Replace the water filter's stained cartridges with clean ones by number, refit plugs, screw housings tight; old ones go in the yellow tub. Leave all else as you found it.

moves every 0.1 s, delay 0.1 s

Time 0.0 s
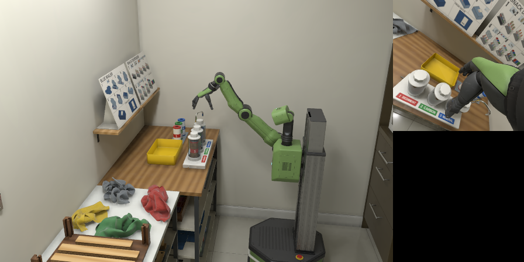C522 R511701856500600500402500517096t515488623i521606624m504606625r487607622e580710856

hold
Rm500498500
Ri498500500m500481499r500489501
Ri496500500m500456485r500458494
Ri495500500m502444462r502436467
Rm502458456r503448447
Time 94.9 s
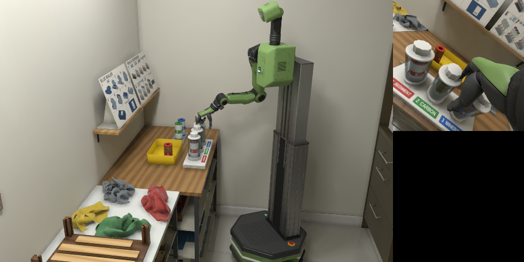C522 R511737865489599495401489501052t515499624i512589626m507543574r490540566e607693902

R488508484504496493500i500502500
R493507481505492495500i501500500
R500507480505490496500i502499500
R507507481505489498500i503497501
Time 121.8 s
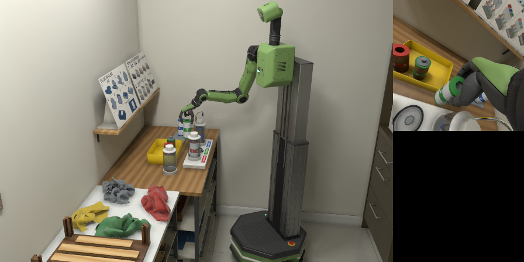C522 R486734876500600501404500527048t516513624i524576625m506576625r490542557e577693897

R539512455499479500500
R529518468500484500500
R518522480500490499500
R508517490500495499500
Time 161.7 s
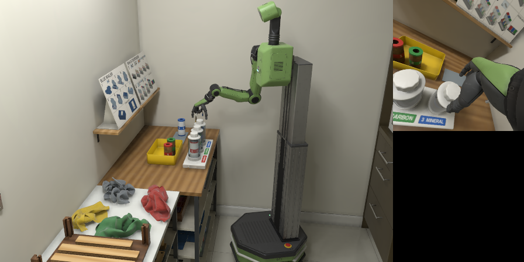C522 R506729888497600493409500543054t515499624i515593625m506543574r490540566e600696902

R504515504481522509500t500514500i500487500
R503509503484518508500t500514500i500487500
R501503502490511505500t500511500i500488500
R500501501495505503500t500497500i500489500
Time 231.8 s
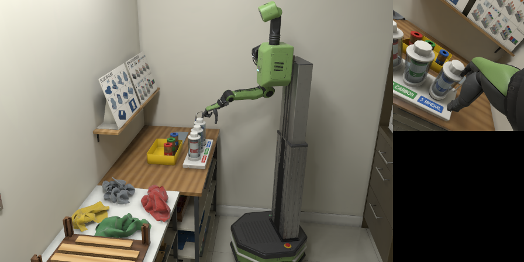C522 R523737892485599498402485516056t515499624i511597625m506543574r490540566e623688913

R505508490501498497500i507485502
R507509484503494498500i508485502
R508509478505491498500
R503510473505490497500i508489501
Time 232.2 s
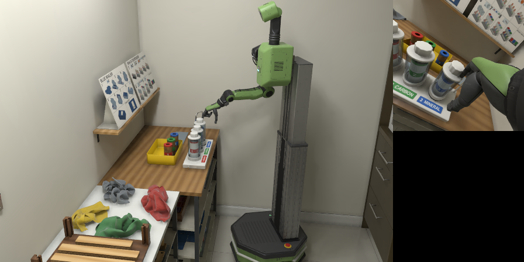C522 R523736891484599499402484514053t515499624i512591626m506543574r490540566e624688913

R496511470505492495500i508495501
R490512475505495493500i506502500
R485511482503498492500i504506500
R483510490502501492500i504508500
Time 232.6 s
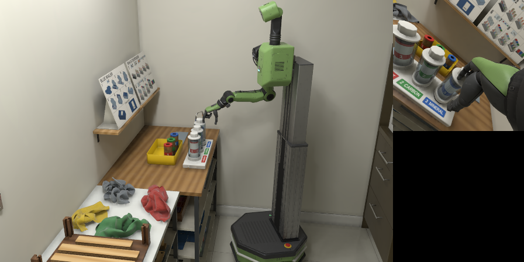C522 R521736883485599504401484502048t515499624i519581627m506543574r490540566e622693904

R483510497500504492500i501509500
R483509502499507492500i500508500
R485508506498509493500i499506500
R488508511497511494500i499505500
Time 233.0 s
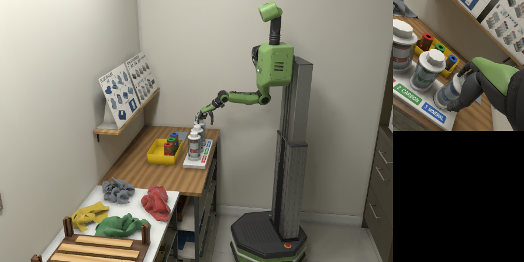C522 R514736882491599504401491507053t515499624i520591626m506543574r490540566e613697898

R493508515496512496500i499504499
R500508517496511497500i498502499
R506507516497509498500
R512507515497507499500i497498500
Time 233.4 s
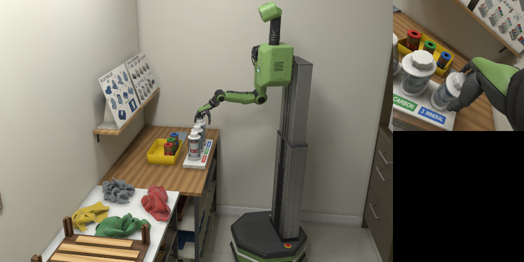C522 R511737887494600500402494521056t515499624i519597625m506543574r490540566e609696901

R517507513498504501500i497496501
R521507509499500502500i498493502
R523506504500496502500i497490502
R523506497501493502500i499487503
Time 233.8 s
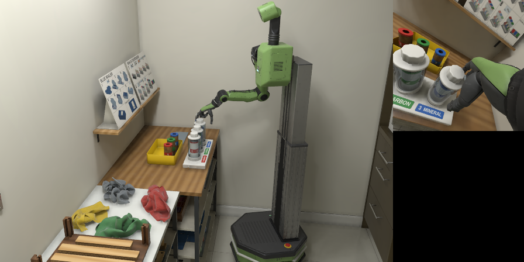C522 R516738892490599498404491526059t515499624i516604623m506543574r490540566e616692909

R521505491502490502500i501484503
R516505485504489501500i503483504
R510505480505489500500i505481504
R503506474505489499500i505481504
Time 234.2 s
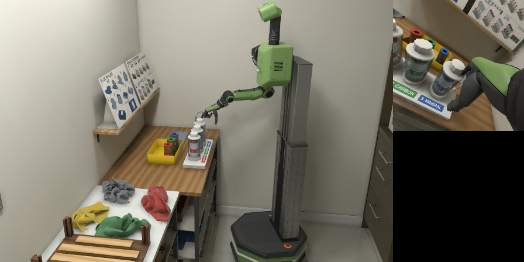C522 R523738892486599499402486515058t515499624i510602623m506543574r490540566e624689912

R497508469505490498500i506484502
R490510467505492495500
R485511473504496493500i505501500
R481510484502499492500i504507500
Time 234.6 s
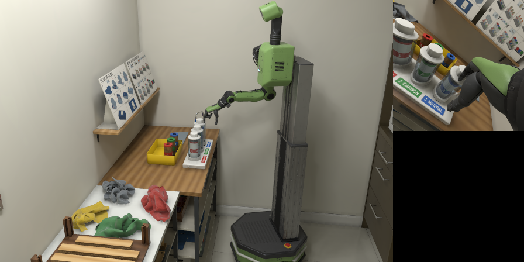C522 R522737885484599503401484503047t515499624i514579626m506543574r490540566e623692905

R481509495501503492500i503511500
R484509502499506492500i502513500
R486509507498509492500i501514500
R488509511497511494500i501510499
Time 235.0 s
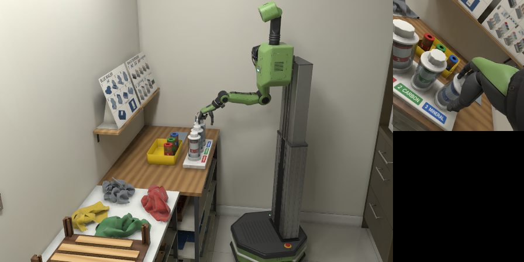C522 R515737881490599505401490505051t515499624i518587626m506543574r490540566e614697898

R491508514496511496500i500507499
R498507517496511497500
R504506517496510498500i499502500
R510506515497508499500i498500500
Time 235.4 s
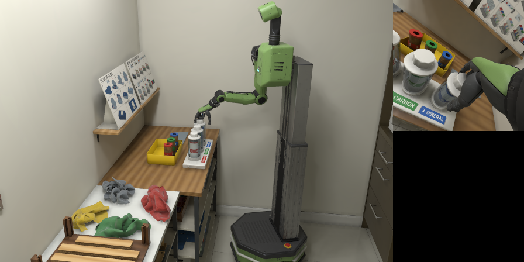C522 R511738886494600501402494520056t515499624i519598625m506543574r490540566e610696901

R515506513498505500500i497497501
R519506510499501501500i496494501
R523506506499497502500i497490502
R524506500500493503500i497487503
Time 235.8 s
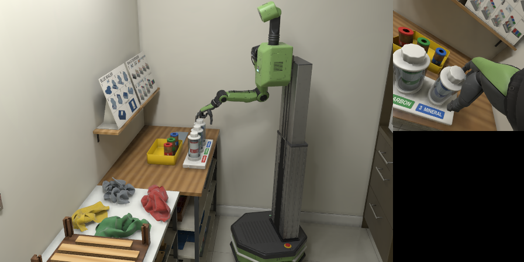C522 R515738891491600498404492526060t515499624i516604623m506543574r490540566e615693907

R522505493502491503500i499485503
R517505487503489502500i502483504
R511505482505489501500i504482504
R504505475505489500500i505481503
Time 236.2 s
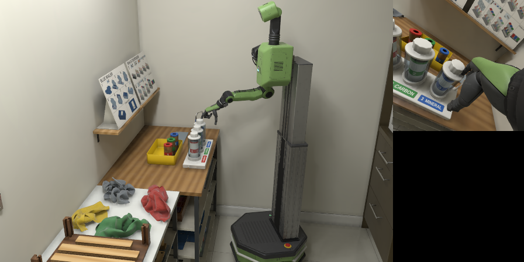C522 R523739892486599498402487516059t515499624i510603623m506543574r490540566e623689912

R499506470505490498500i505483502
R492508467505492496500
R486510470505494494500i504500500
R482510480503498492500i504507500
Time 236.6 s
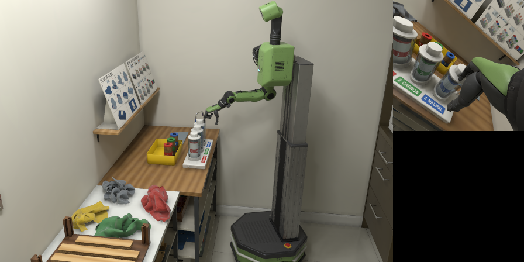C522 R523737886484599503401484504047t515499624i513578626m506543574r490540566e624692906

R481509492501502492500i503511500
R483508501499505492500i502513500
R484508506498508493500i501515500
R487508510497510494500i500512500
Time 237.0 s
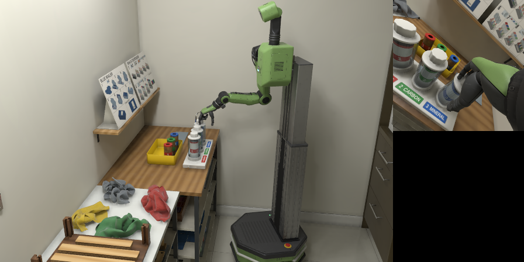C522 R515737881490599505401490504050t515499624i518585626m506543574r490540566e615697898

R490507513497510495500i500509499
R494506510498507496500i499505499
Ri498502499
Ri497500500
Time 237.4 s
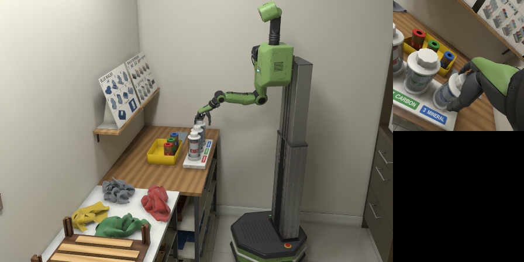C522 R511738884494600502401494516056t515499624i520598625m506543574r490540566e609697899

Ri496499500
R498503502502499497500t500505500i495493500
R491497505509492495500t500512500i496485500
R486492507516484493500t500512500i497485500
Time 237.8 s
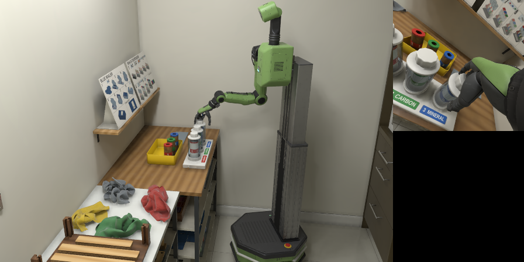C522 R511738884495600502401495516056t515500624i518598625m506543574r490540566e609697898

R487492506519478496500t500511500i499485501
R491495502518476499500t500510500i500487500
R498499499516477502500t500510500i500488500
R501500497512481503500t499500500i500488500
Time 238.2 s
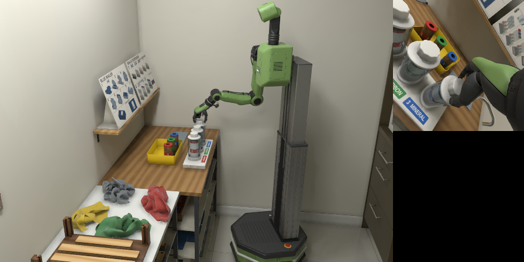C522 R506736888496597525401500487033t515514625i515579626m506543574r490540566e603698897

R501500498507488502500t499502499i500496499
R500500499503495501500t500522496i503477494m500500498r500500498
Rt503541487i506462484m500500497r500500497
R500500499499502500500t504548482i507456479m500500497r500500497
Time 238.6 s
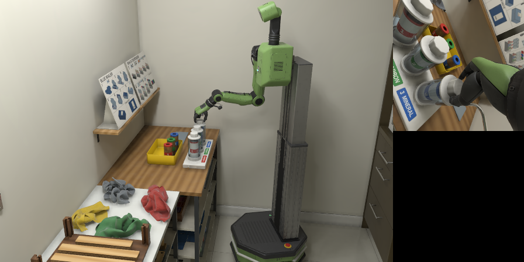C522 R506736887488593535405500469029t516515624i515573625m506543574r490540566e605698896

R499499500493511498500m500500497r500500497
R498499502486521497500t504550480i507454477m500500497r500500497
R497499503480531498500t506549480i507453477m500500497r500500497
R498499505477537500500t509550479m500500497r500500497
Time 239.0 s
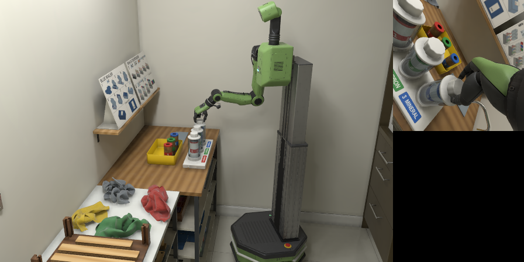C522 R506736888495596528401499483026t512517624i517572625m506544570r490540562e603698897

R500499507475540502500
R501499507475539505500t516550479m500500497r500501497
R502500507477535507500t519549479m500500497
R503500507480528507500t523548480m500500497
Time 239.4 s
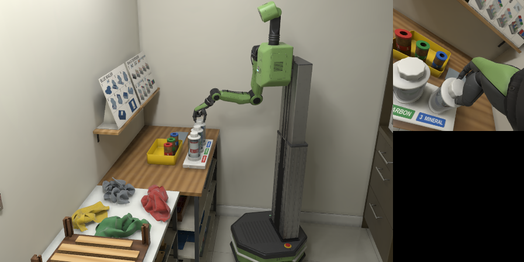C522 R506736887497600495406499535024t502519623i518572625m506544567r490540559e602697900

R502500506488517504500t526548480m500501498r500501499
hold
Rt529546480i505452476m500501499r500501499
hold
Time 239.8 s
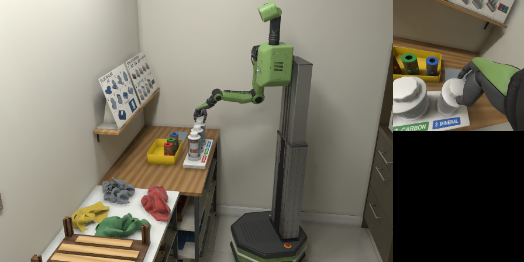C522 R506736888487597479418502557023t501521622i519573625m506544563r490542557e605696902

Rt520535490i502461484
Rt507510499i500489498
R500497503t500499500i501501500r500500501
R501486503499504500500t500498500i501503500
R502473498500502500500t500497500i500503500
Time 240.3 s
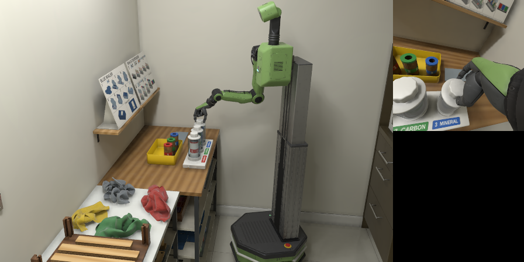C522 R506735888487597479418502558027t501518622i519575625m506545563r490542556e605696902

R505466483504493498500t501496500i500504500m500500501
R509468468507482496500t507487501i499513501m500499505r500498504
R513475459510473496500t510481502i497521501m500498507r500498506
R516483456511468497500t510477501i497525499m500498508r500498506
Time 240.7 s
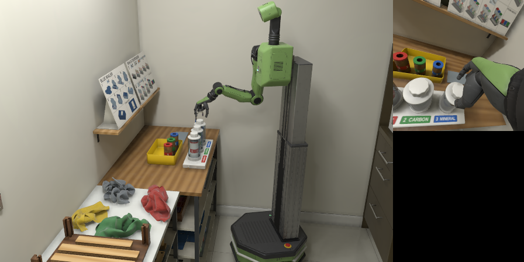C522 R509722880493598484411501545039t504510623i519584626m506544566r490541559e603697899

R518488456511466498500t508481499m500500506r500500505
R517489459510468499500i499508498m500501504
R515491465507474499500t503496499r500500502
R511493472504481500500
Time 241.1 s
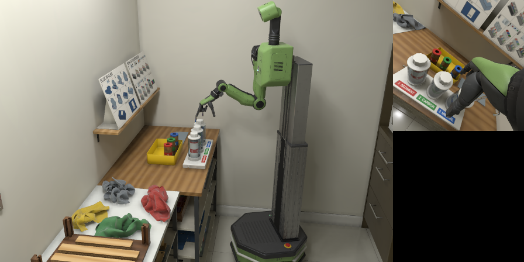C522 R516717864499600498400499501071t514488623i516605624m506543573r490540565e605701883

R506497483502490500500i499501500m500500501r500500501
R503499493
R501500498
R500500499500500500500
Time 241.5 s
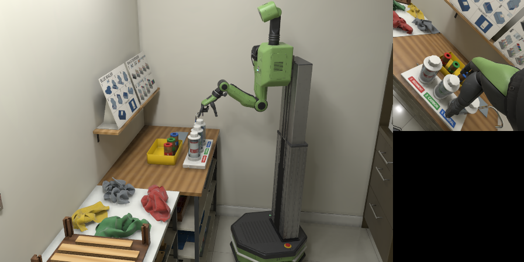C522 R519715858500600500401500488071t515488623i515605624m506544574r490540566e606701874

hold
R500500499500500500500
hold
hold
